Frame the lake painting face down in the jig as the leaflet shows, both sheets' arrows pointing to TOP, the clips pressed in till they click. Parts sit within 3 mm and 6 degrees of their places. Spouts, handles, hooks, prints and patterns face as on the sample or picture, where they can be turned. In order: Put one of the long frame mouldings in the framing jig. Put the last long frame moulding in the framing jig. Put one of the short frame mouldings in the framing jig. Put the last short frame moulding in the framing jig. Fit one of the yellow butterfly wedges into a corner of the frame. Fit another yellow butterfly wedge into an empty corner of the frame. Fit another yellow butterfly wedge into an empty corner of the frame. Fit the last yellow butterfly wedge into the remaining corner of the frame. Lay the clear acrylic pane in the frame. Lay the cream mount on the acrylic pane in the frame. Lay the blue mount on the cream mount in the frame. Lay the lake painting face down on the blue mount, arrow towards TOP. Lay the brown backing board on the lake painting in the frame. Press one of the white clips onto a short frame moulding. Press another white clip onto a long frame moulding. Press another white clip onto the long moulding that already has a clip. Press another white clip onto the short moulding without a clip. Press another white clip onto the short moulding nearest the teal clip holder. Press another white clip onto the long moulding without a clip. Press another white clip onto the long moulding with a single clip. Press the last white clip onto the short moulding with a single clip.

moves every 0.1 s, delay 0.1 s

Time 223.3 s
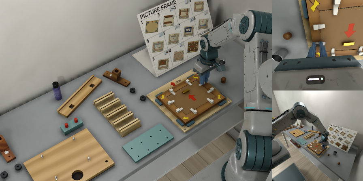C547 R576798542501600500420501440012e595675483

hold
R500501500500500500511
hold
hold
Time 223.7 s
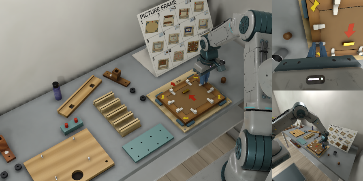C547 R576798542501600500420501440023e596675483

hold
hold
hold
R500492500500500500540
R499481499500500500540
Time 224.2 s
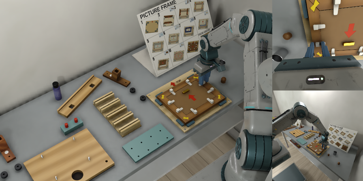C547 R576797542501600500420501440024e596675483

R495469493500500500540
R490463484500500500510
R486460477e498468475
R484460473
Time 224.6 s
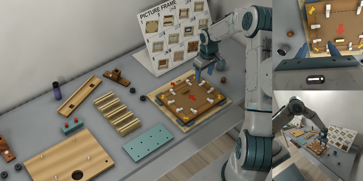C547 R573783537501600500420501440065e595664475

R483461472
R482461472
R483463472
R485466474
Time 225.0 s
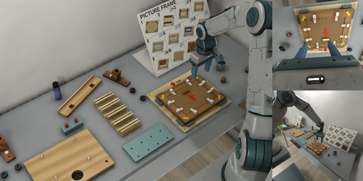C547 R566767526501600501420501440065e592652463

R488473480
R491480486
R496490493
hold
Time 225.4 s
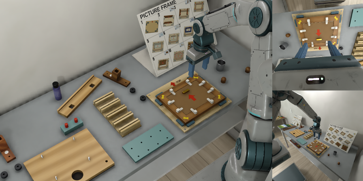C547 R562759520500600501420501440065e591646455

hold
R500500500
R500500500
hold
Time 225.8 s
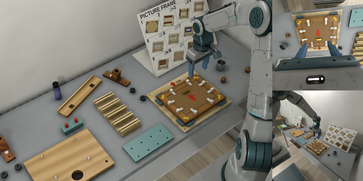C547 R562759519500600500420500440065e591646455

hold
hold
hold
hold
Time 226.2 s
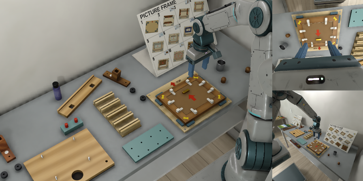C547 R562759519500600500420500440065e591646455

done
